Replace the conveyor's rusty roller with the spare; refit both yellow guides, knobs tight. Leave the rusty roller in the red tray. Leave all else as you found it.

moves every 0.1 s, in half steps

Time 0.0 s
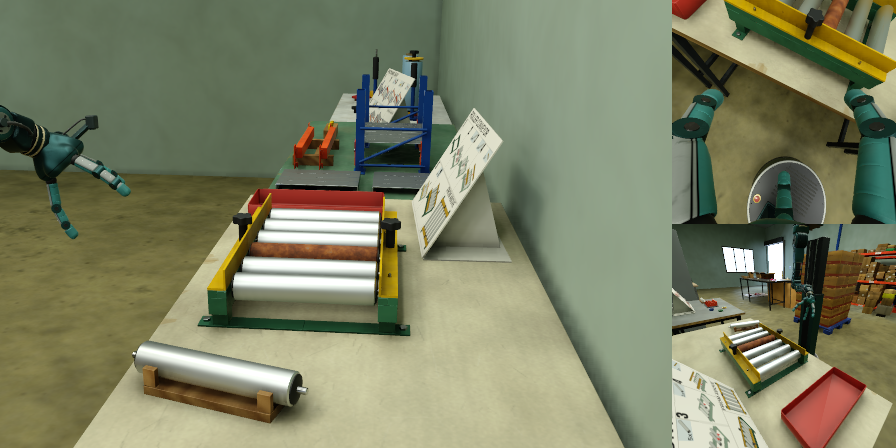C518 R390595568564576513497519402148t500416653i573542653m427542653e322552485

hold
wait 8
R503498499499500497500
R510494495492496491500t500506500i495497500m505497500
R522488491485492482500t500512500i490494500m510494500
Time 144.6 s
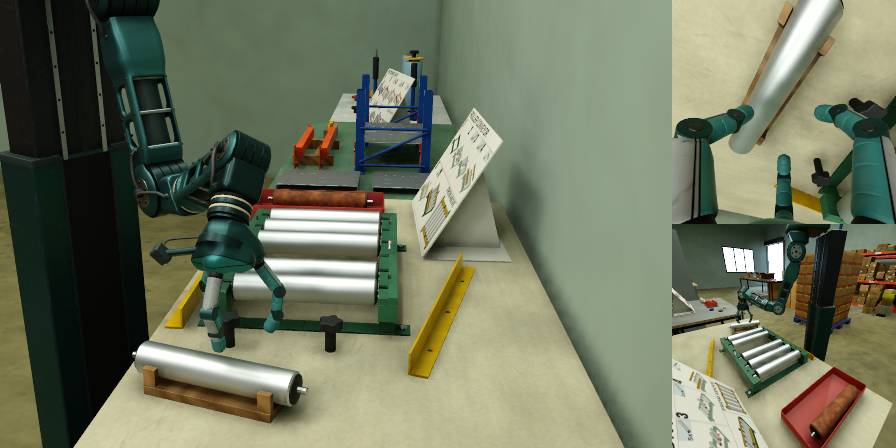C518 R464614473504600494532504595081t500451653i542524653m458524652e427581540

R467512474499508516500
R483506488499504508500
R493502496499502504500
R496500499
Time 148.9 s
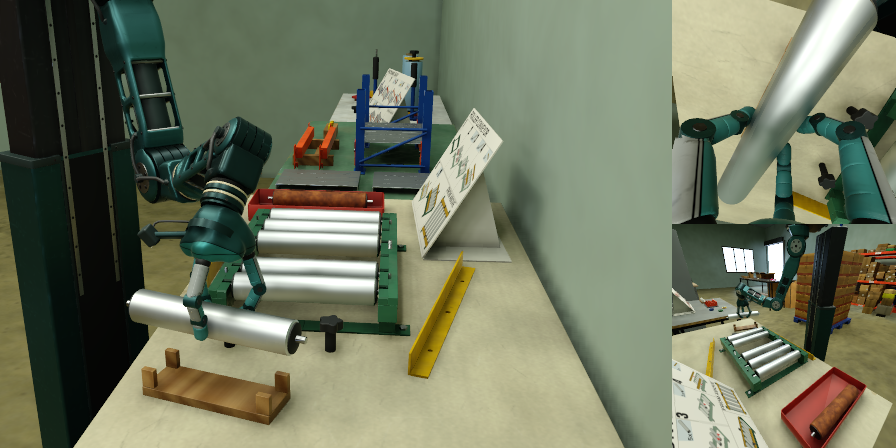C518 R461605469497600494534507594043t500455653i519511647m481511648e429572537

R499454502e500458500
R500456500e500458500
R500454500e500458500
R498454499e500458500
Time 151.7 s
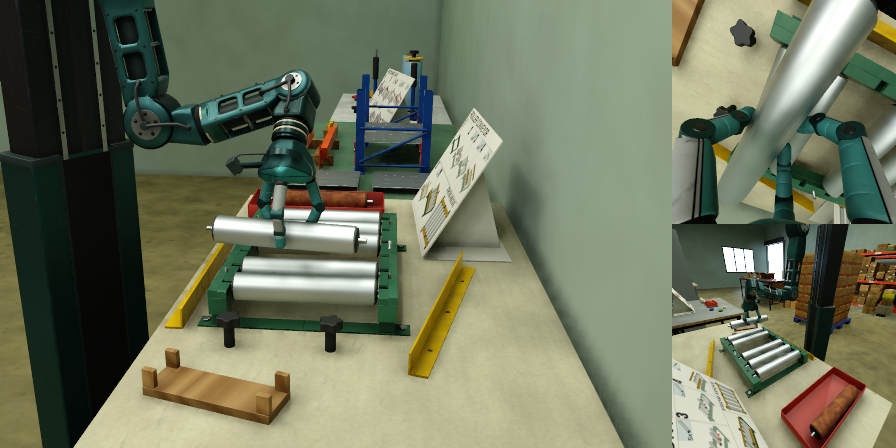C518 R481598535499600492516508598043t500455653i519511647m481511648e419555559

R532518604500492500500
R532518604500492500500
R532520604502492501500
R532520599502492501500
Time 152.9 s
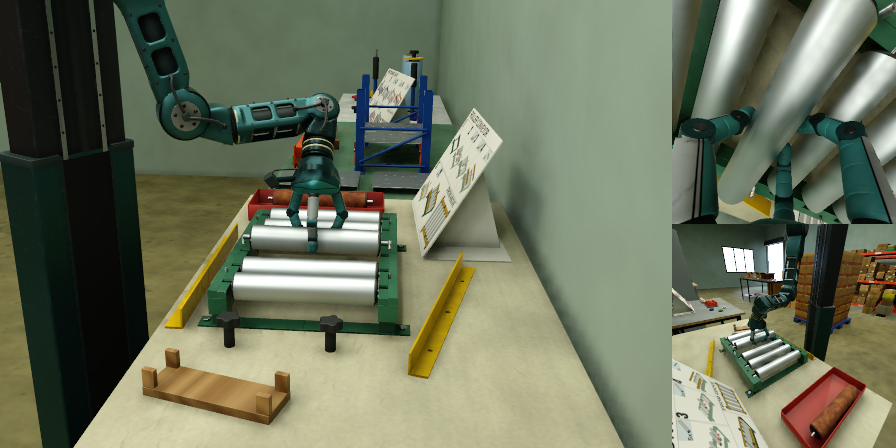C518 R491612566499600493507507599043t500455653i519511647m481511648e431552567

hold
hold
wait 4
R497494501
hold
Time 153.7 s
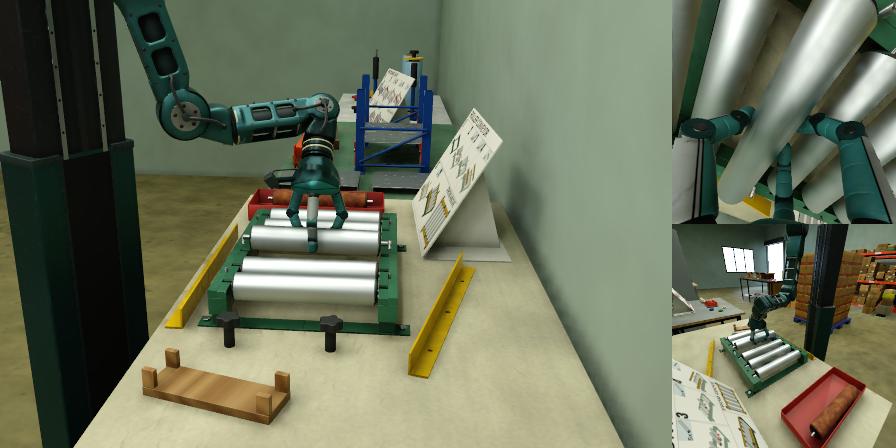C518 R491612566499600493507507599043t500455653i519511647m481511648e430552567

hold
hold
R501506498
R499514496
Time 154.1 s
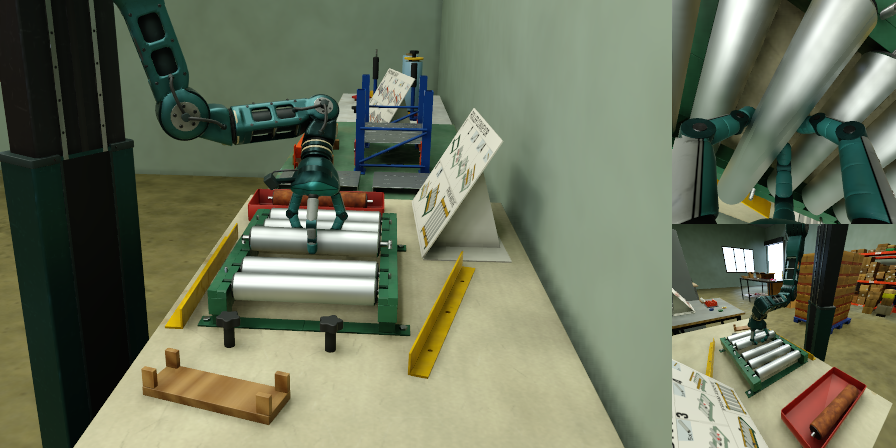C518 R491614566499600493507507599043t500455653i519511647m481511648e430552567

R499516497501500498500
R499514497
R499514497
R498512499498500499500
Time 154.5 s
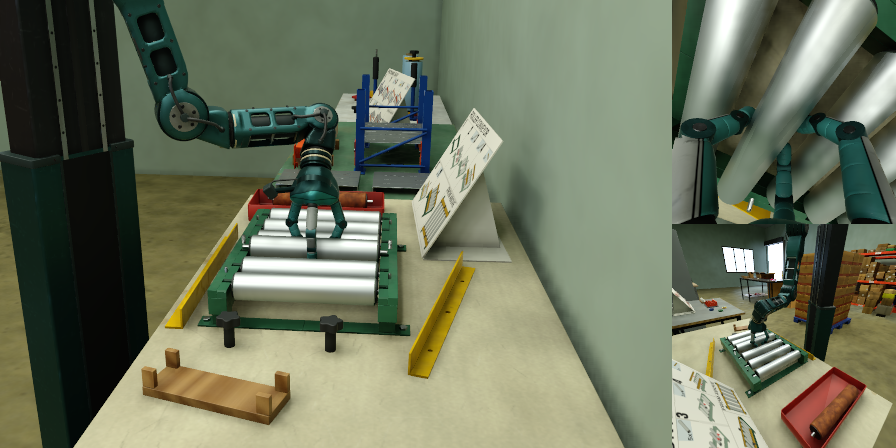C518 R491618566500600493507507599043t500455653i519511647m481511648e430553566

R500510500
R500510500
R500512500
R498510499
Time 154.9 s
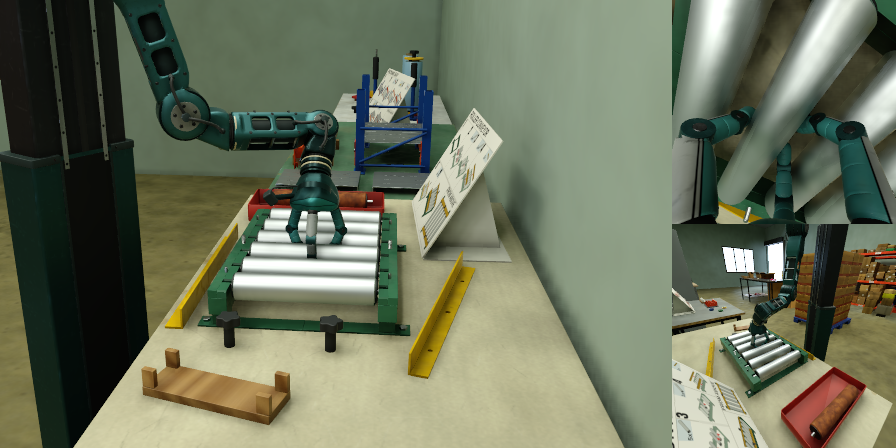C518 R491621566500600493507507599043t500455653i519511647m481511648e430552566

R500504500
hold
hold
R498504499t500529491i484491491m516491491
Rt500510498i494497497m506497497
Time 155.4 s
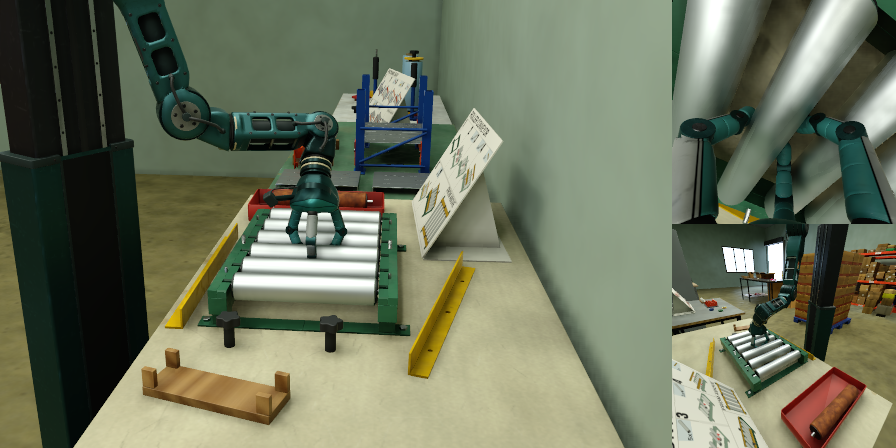C518 R491621566501600492507508599043t500455653i519511647m481511647e431552567

Rt500499500i501500500m500500501
R499502497m499501500
Rt500499500i502501500m498501500
Rt500499500i502501500m498501500
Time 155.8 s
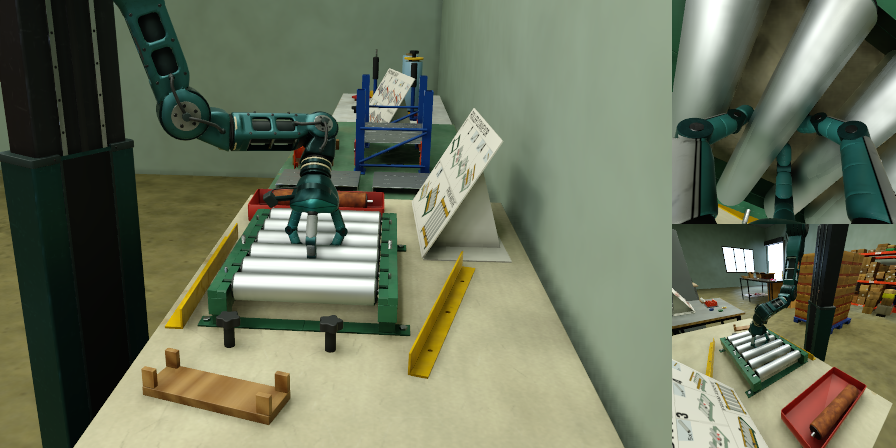C518 R491621566500600492507508599047t500452653i520512647m480512648e431552567

Rt500496500i508505502m492505502
Rt500496500i517510504m483510504
Rt500498500i519511504m480512504
Rt500502500i512507503m488507502
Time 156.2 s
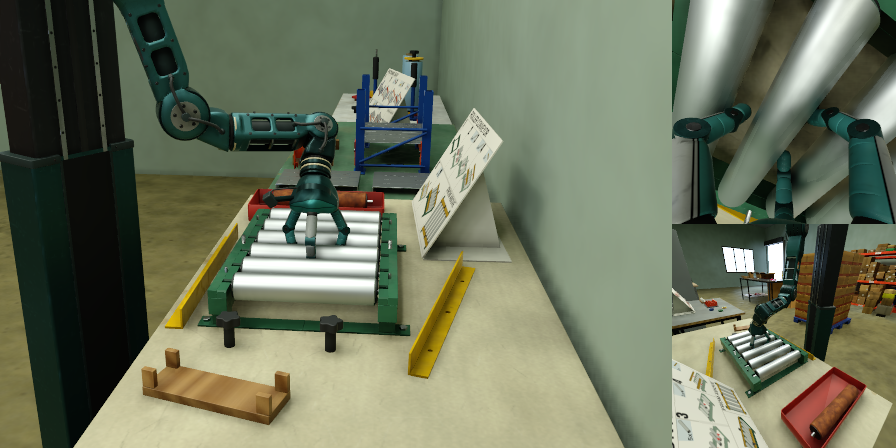C518 R491621565500600492507508599074t500448653i535520651m463521652e431552566

Rt500504500i509505502
Rt500505500i507504501m497502501
R501500504t500504500m497502501
hold
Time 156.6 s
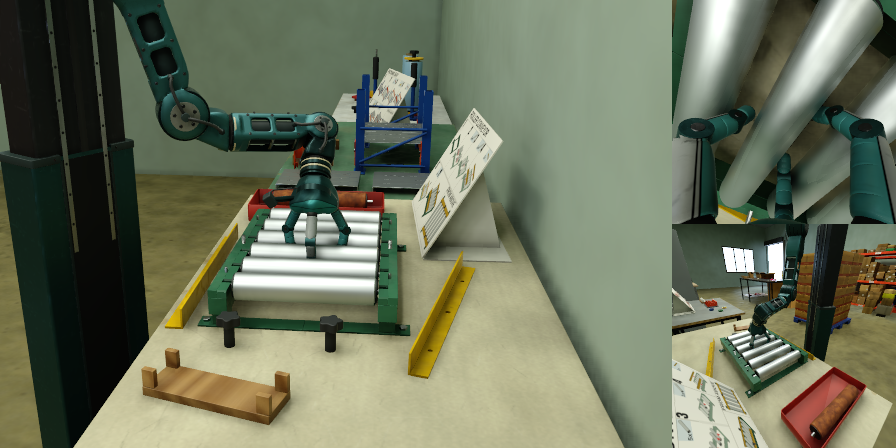C518 R491621565500600492507508599075t500454653i539522653m461523653e431552566

R499500502
Ri505503500
R499498502
R501484503
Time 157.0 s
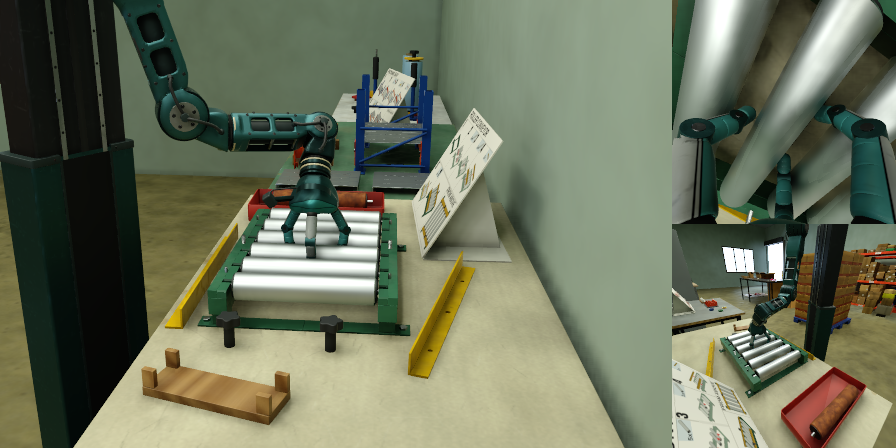C518 R491621564500600492507508599077t500454653i541524653m459524653e430552566

R499468502m500500499
R499452502i501501500m501499499
R500444500i497498500
R501448498i496498500
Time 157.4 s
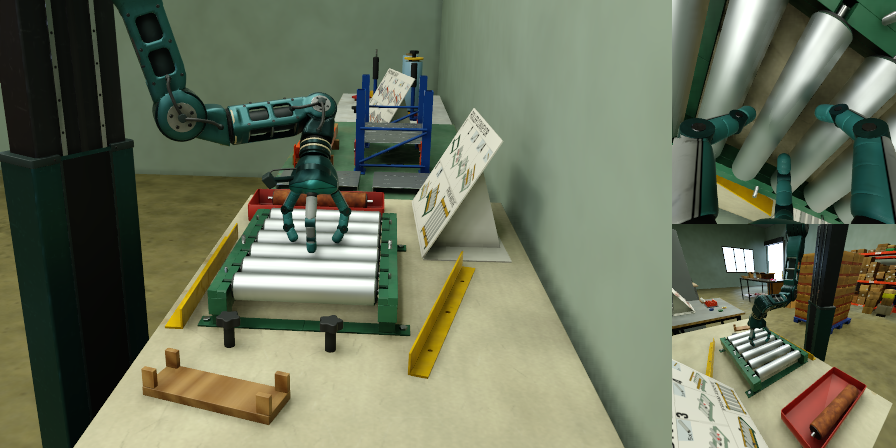C518 R491610565501600492507508599077t500454653i542524653m460523652e429553566

R501460498
R500478500
hold
hold
hold
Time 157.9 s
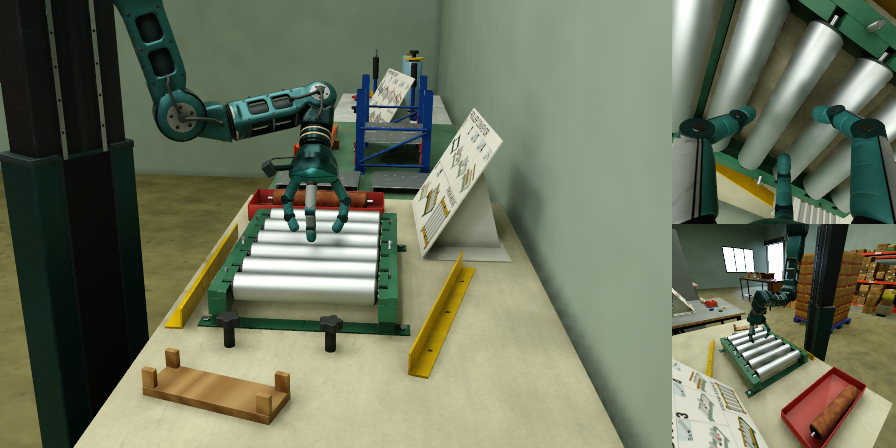C518 R491606565500600492507508599076t500454653i540523653m460523652e429553566

hold
hold
R502500501
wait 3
R513496492500490500500t500506500i495497500m505497501
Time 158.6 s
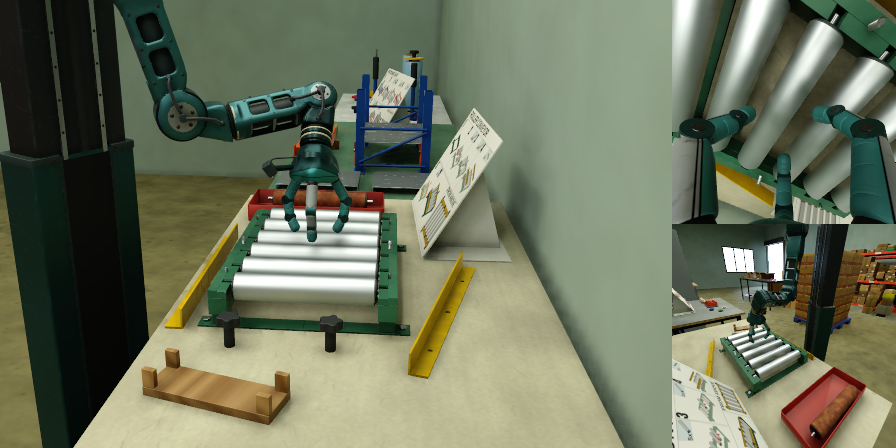C518 R491606565500600492507508599076t500454653i540523653m460523652e429553566

R531494483502478501500t500512500i490494500m509495501
R554490472502464501500t500513500i489494500m510494501
R572488463502452501500t500513500i489494500m511494500
R587490456502442501500t500513500i489494500m511493500
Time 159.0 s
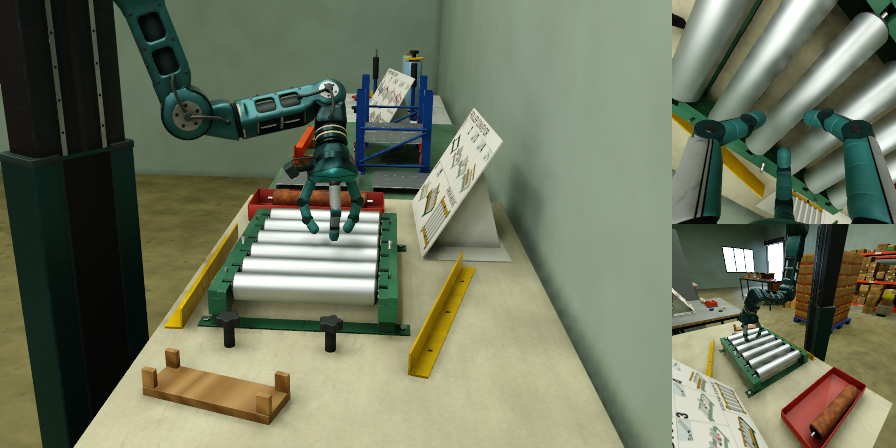C518 R501604559501600494483506598050t500468653i529517653m470517653e434552565

R594492452500436500500t500513500i489494500m512493500
R597494451500434500500t500506500i490494500m510494500
R599496451501434498500t500505499i495497499m506497499
R599498451501434496500t500504498i496498498m505497498
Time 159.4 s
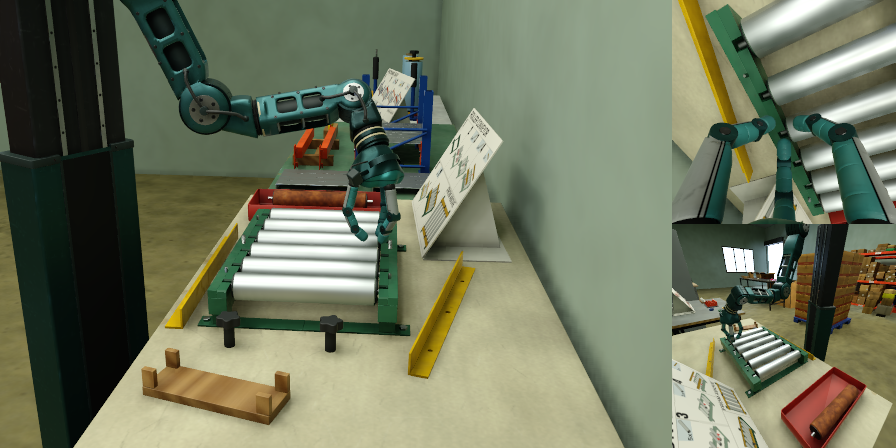C518 R522603549502600496440505580024t500480653i518510653m482510653e444548562

R599498451501434496500t500511496i490494495m511494494
R594496454499438497500t500502499i497498499m504498498
R584496459499444496500t500505498i492495496m508495496
R563498469501458496500t500495502i504502502m495503503
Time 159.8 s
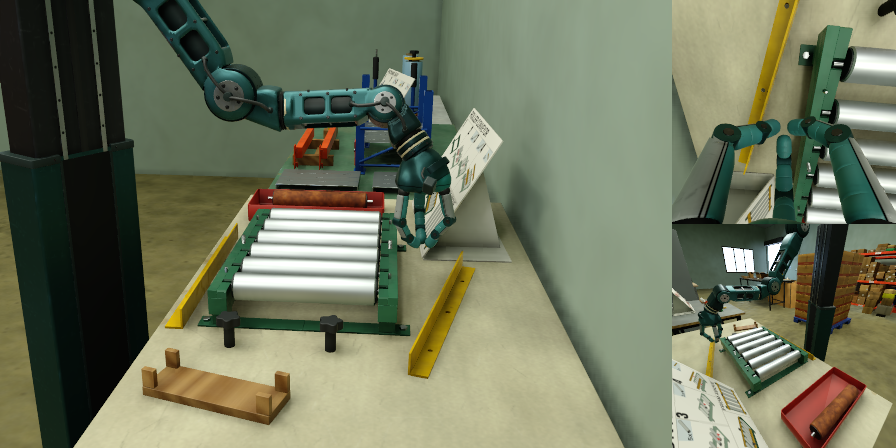C518 R542603540504600497411505545010t500486650i511507650m490506649e458540555

R541498478501472496500i504503503
R521498488499484497500
Rt500498501
R499500502
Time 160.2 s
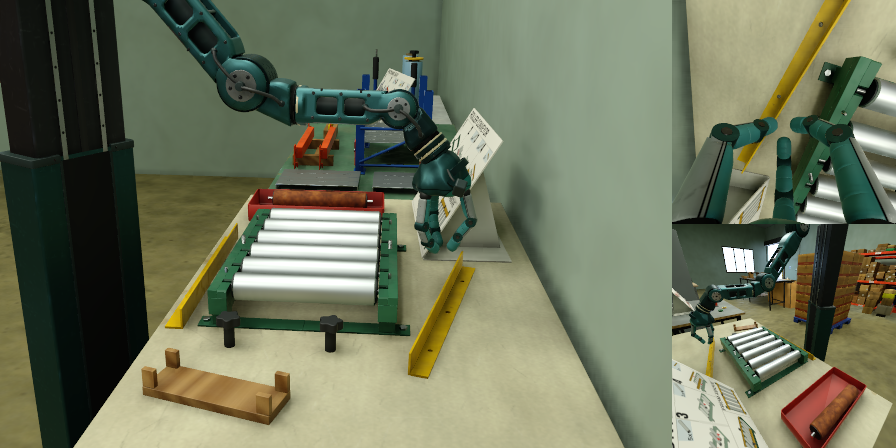C518 R547603536506600497406506532019t500482652i515509652m485509652e462537552

hold
hold
hold
R500504500
R500518500e500518500
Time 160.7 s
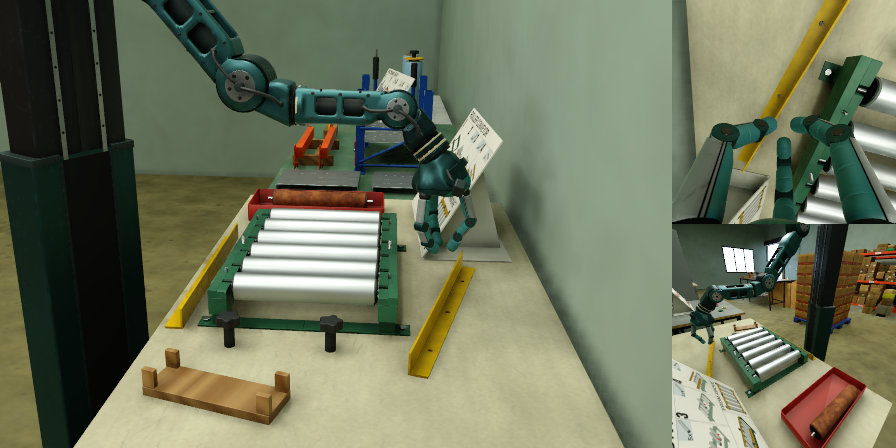C518 R547603537506600498406506533020t500482652i515509653m484509652e462537552

R500534500e500536500
R498548499e500546500
R500552500e501542498
R500550500e503540499
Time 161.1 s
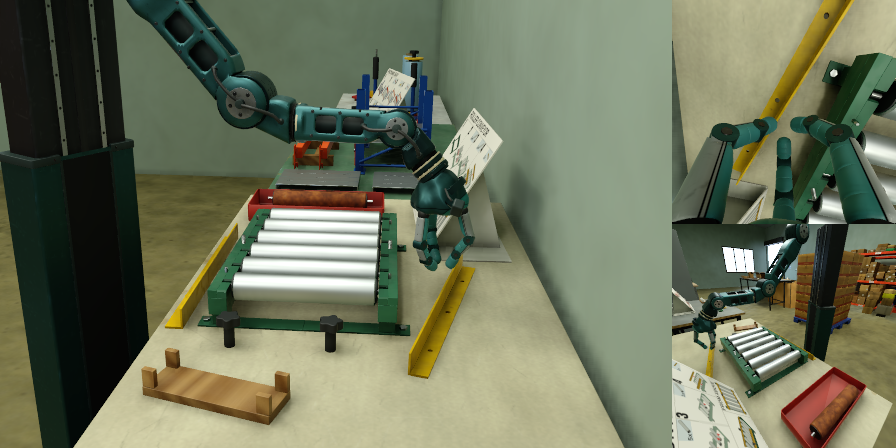C518 R547612537506600498406506533020t500482652i515509653m484509652e462545552

R502540501e500540500
R500534500e498542499
R500522500e498538499
hold
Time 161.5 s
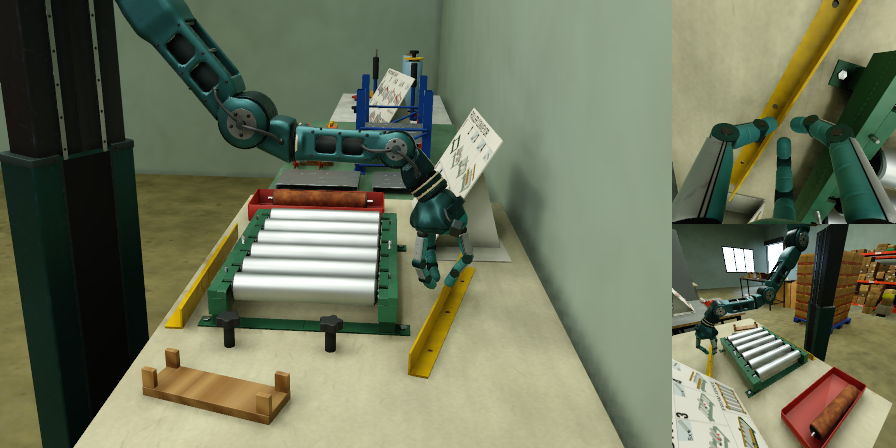C518 R547620537506600498406506533020t500482652i515509653m484509652e462554552

hold
hold
hold
hold
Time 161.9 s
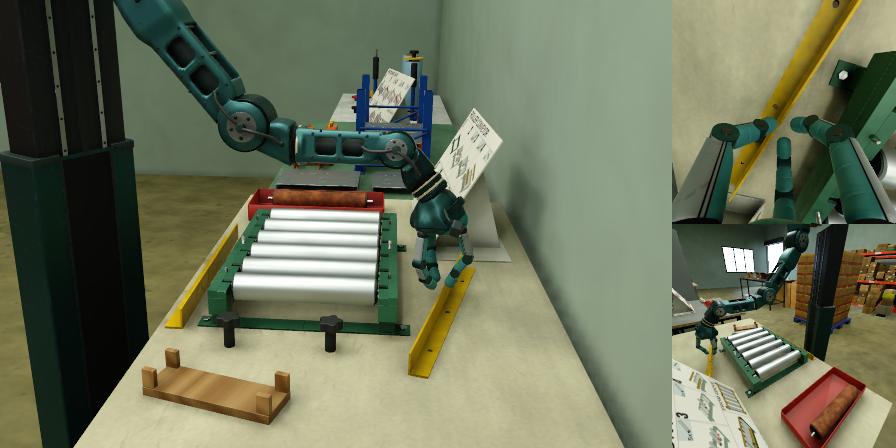C518 R547620537506600498406506533020t500482652i515509653m484509652e462554552

R500490500
R500482500
R498494499
R498512499502502501500
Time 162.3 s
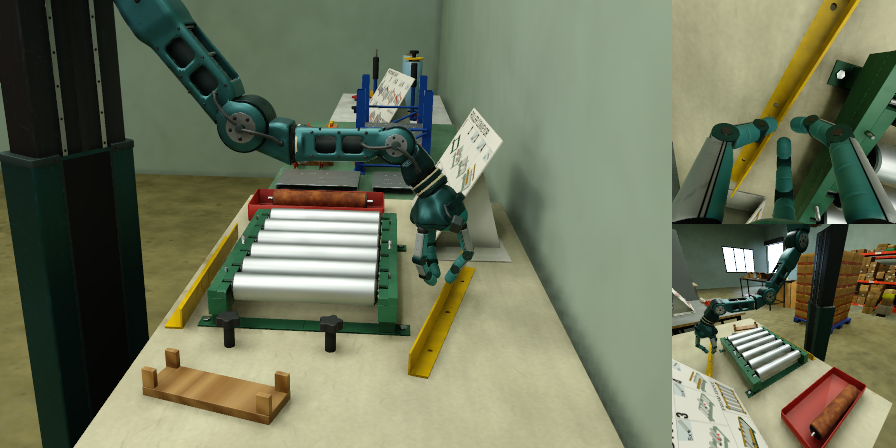C518 R547618537506600498406506533020t500482652i515509653m484509652e462554552

R498514499
R501508498
hold
hold
hold
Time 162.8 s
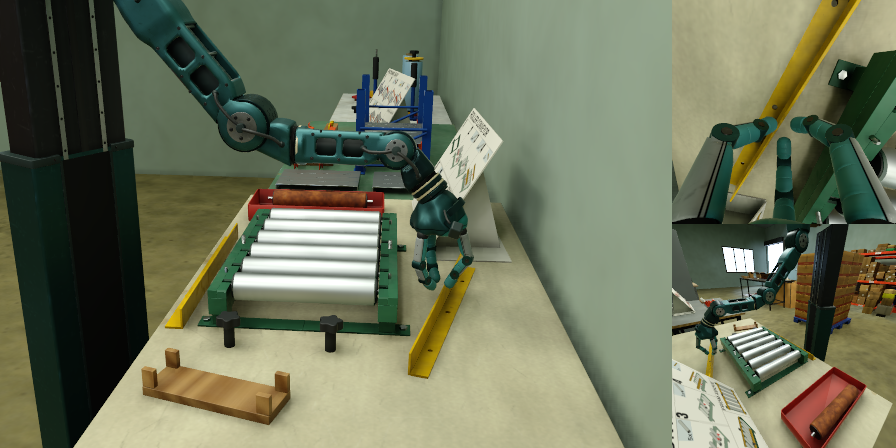C518 R547620536506600498406506534020t500482652i515509653m484509652e462554552

R502516501500498500500
R502532501
R500538500
R500534500
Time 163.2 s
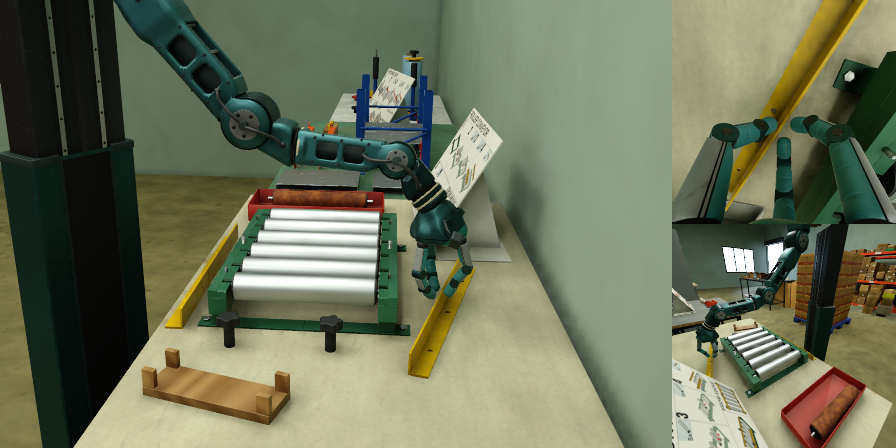C518 R547625536506600499406506533020t500482652i515509653m484509652e464553552

R500520500
R500506500
hold
hold
Rt500505500i496497500m504498500
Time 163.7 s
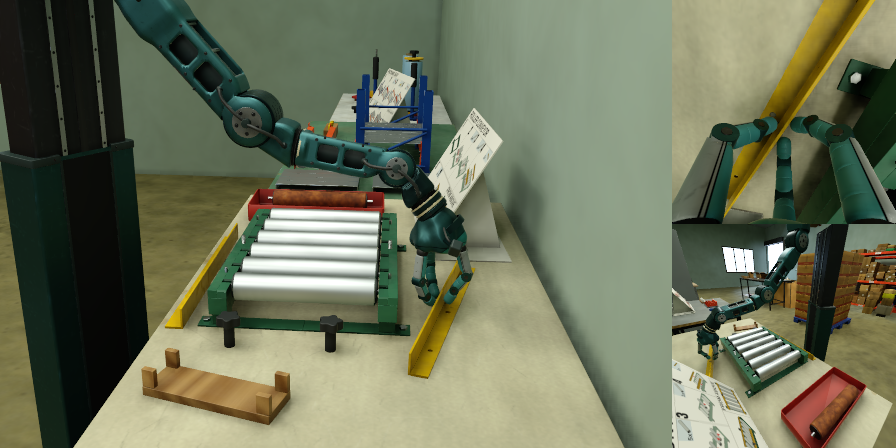C518 R547628536506600498406506533020t500482652i515509653m484509652e465552552

hold
Rt500505500i495497500m504498500
Rt500505500i495497500m504498500
Rt500503500i495497500m504498500
